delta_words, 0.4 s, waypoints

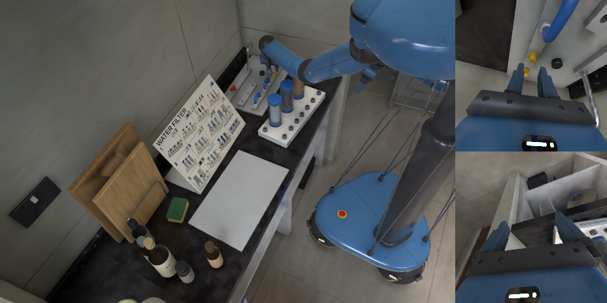R 460 1119 1193, -23 95 18, -62 0 -79, 94. L 76 1145 1394, 13 92 37, -95 0 32, 30. Base. Camera 1988, -11 79 61, 99 13 0

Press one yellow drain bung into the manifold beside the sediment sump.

R down 1 L down 5 near 1 tipaway 0 B500500500
